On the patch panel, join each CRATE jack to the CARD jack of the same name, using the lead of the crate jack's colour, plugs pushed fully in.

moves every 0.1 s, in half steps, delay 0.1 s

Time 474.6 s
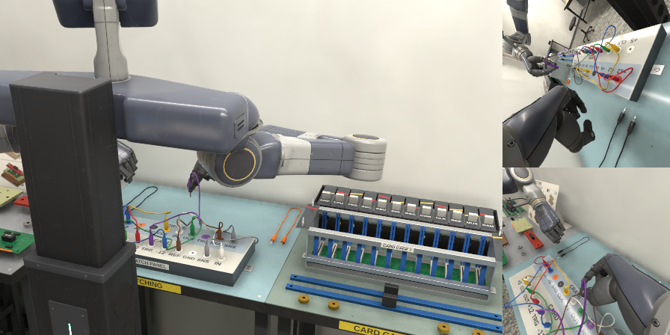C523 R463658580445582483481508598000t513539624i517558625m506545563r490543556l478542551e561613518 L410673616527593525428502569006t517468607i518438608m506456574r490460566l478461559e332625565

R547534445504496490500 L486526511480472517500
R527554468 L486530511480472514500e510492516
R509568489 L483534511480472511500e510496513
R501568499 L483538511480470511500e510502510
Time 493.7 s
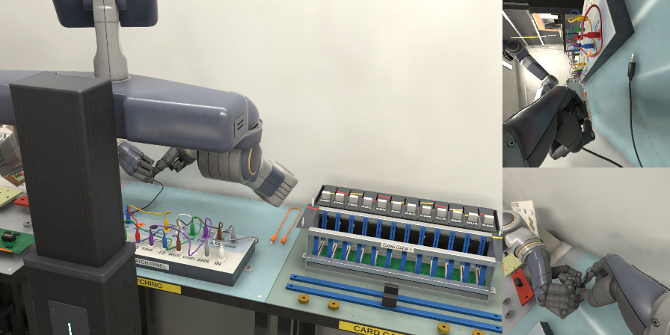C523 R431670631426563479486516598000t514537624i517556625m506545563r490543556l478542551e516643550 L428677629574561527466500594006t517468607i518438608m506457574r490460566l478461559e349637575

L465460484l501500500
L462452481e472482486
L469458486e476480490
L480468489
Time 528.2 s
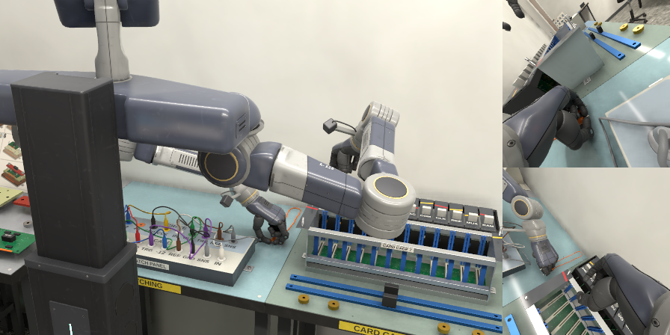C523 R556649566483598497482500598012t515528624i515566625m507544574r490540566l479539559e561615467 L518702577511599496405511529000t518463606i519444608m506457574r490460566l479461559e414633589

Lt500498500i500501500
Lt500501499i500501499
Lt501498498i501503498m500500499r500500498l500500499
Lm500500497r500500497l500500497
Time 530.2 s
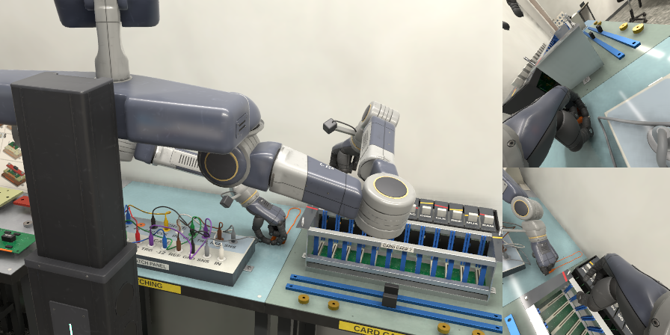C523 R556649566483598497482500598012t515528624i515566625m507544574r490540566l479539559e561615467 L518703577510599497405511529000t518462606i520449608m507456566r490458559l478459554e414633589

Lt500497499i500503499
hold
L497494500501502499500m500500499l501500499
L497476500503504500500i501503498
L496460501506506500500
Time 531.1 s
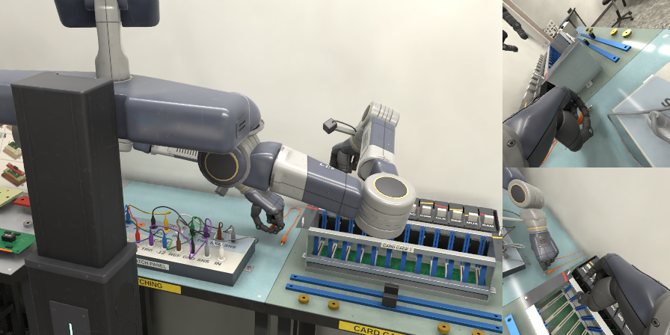C523 R556649566483598497482500598012t515528624i515566625m507544574r490540566l479539559e561615467 L516693579511599507410507543000t517462606i520449608m507456565r490458558l479460553e412627592

L484470510523528494500
L484472510523526492500
L486474508521526490500
R493500501500500503500 L484476510520526486500
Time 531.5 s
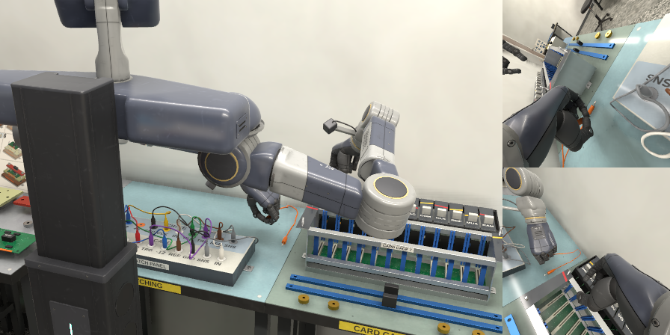C523 R556649566483598497482500598012t515528624i515566625m507544574r490540566l479539559e561616467 L513687582519596521421502561000t517462606i520449608m507456565r490458558l479460553e410623594

R484504510497502508500 L486480508520526483500
R473512521493502516500 L486482508518524482500
R462520535490504524500 L486484508517524480500
R453526544490504530500e511514554 L484486510516524479500e463522497
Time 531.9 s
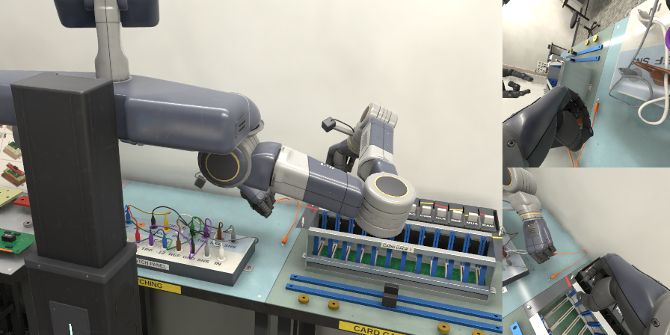C523 R552651569474596494484502599012t515528624i515566625m507544574r490540566l479539559e562617470 L511682585535589529435501576000t517462606i520449608m507456565r490458558l479460553e403624595

R448528546487504532500 L484486510516524479500
R445528546487506532500 L486486508516524476500
R445528546487506532500 L487490507516524476500
R448530546489506534500 L486492508514522477500
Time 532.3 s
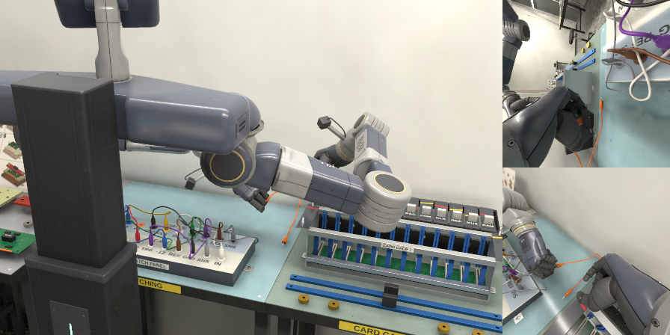C523 R540657579451586486486508599012t515528624i515566625m507544574r490540566l479539559e564621483 L509679587555577531450502586000t517462606i520449608m507456565r490458558l479460553e394631594

R446532545489504534500e491530559 L486492508513522476500
R443534542487504532500 L487492507511520477500
R442538538490504527500 L491494506510516484500
R443542525493504518500 L494496503507510490500
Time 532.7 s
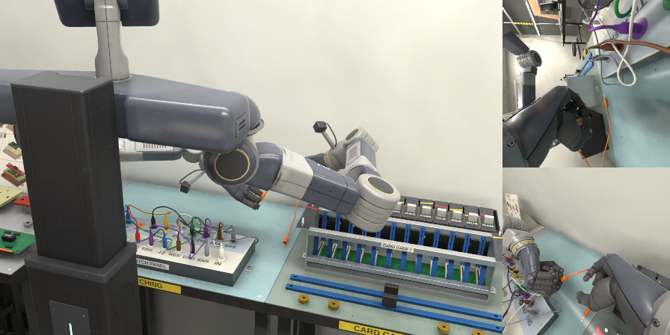C523 R529663588432571481486513598012t515528624i515566625m507544574r490540566l479539559e562628495 L508677589570565528462501593000t517462606i520449608m507456565r490458558l479460553e388640589

R448542510496502510500
R450534501e490522504
R455514497e497508500
R459496496
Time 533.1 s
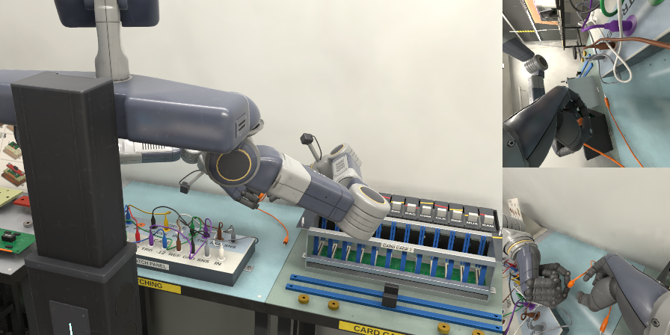C523 R516672592426564479486516598012t515528624i515566625m507544574r490540566l479539559e558635499 L507677589574561527466500594000t517462606i520449608m507456565r490458558l479460553e387642588

R465486496
R473486498
R487490499
R496496499
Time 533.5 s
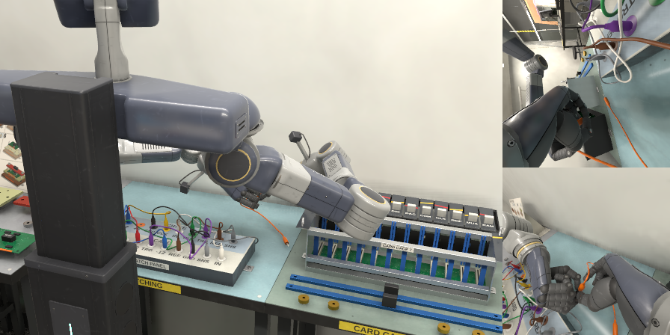C523 R510670591426564479486516598012t515528624i515566625m507544574r490540566l479539559e559635498 L507677589574561527466500594000t517462606i520449608m507456565r490458558l479460553e387642588

hold
hold
hold
hold
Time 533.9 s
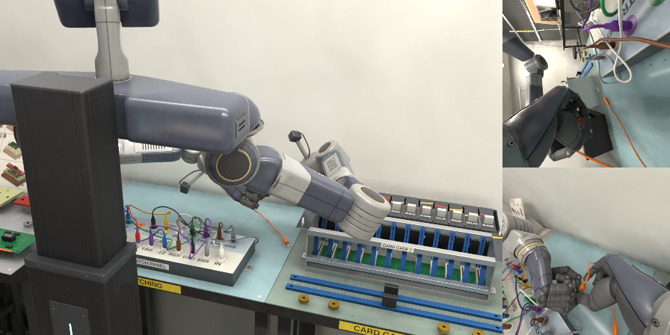C523 R510670591426564480487516598012t515528624i515566625m507544574r490540566l479539559e559635498 L507677589574561527466500594000t517462606i520449608m507456565r490458558l479460553e387642588

hold
Lt501496498
hold
hold
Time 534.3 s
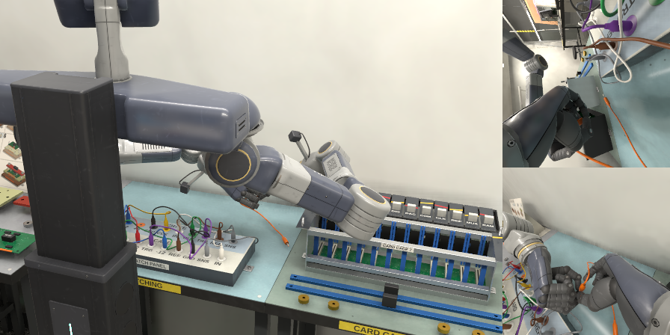C523 R510670591426564480487516598012t515528624i515566625m507544574r490540566l479539559e559635498 L507677589574561527466500594000t518462606i520449608m507456565r490458558l479460553e387642588

hold
hold
R497498497t499504500i500495500
R497498494
R497498494t500504500i500495500
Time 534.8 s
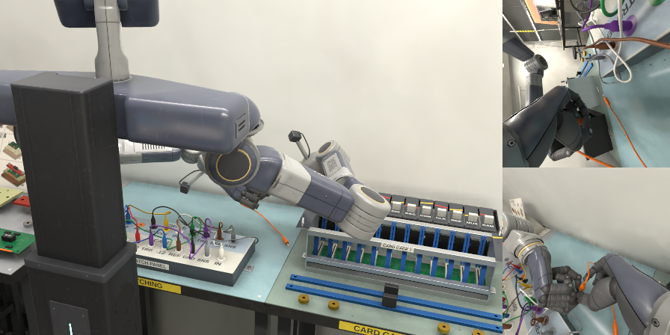C523 R510670591426564480487516598010t515529624i515564626m507544574r490540566l479539559e559635498 L507677589574561527466500594000t518462606i520449608m507456565r490458558l479460553e387642588

Rt500504500i500495500
Rt500504500
Rt500504500i500497500
Rt501503499i501495499
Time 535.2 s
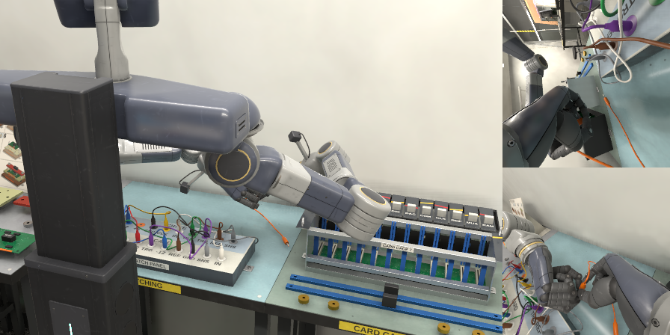C523 R510670591426564480487516598003t515534624i516559626m507544574r490540566l479539559e559635498 L507677589574561527466500594000t518462606i520449608m507456565r490458558l479460553e387642588

Rt501512496i502486495m500500498r500500498l500500498
Rt502521492i504478491m500500497r500500497
Ri504479491l501500497
Rm500500497r500500497
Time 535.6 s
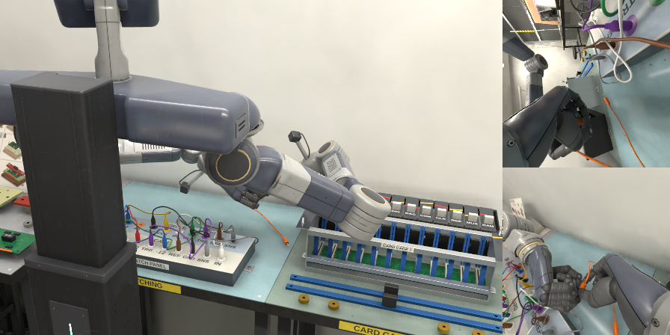C523 R510670591426564480487516598000t515536624i516556625m507544572r490540563l478539558e559635498 L507677589574561527466500594000t518462606i520449608m507456565r490458558l479460553e387642588

Rt502518493i503481492m500500497r500500497l501501498
Rt502517494i503483493m500500497l501500498
Rt503520493i504480492m500500497r500501497l500500498
Rt503523491i505477490m500500497l500500498
Rt503524490i505476489m500500497r500501497l500500498
Rt503524490i505475488m500500497l500501498
